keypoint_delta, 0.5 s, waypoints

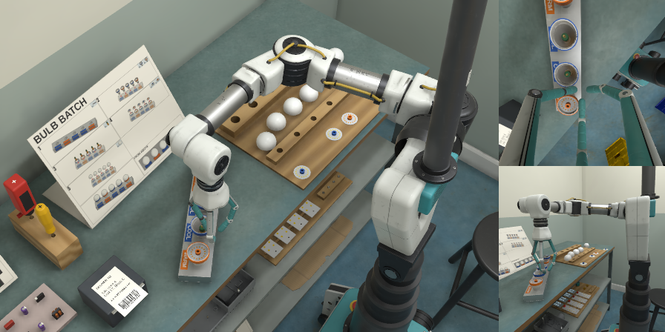R -90 1384 874, -1 100 0, 83 0 -56, 22, tips 0 -18 200, 15 8 199, -15 9 199. Base. Camera 1488, 0 79 61, 100 0 0

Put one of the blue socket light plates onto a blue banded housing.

R639522652506500506495499494t500499500i500500500m500500500 B500500500
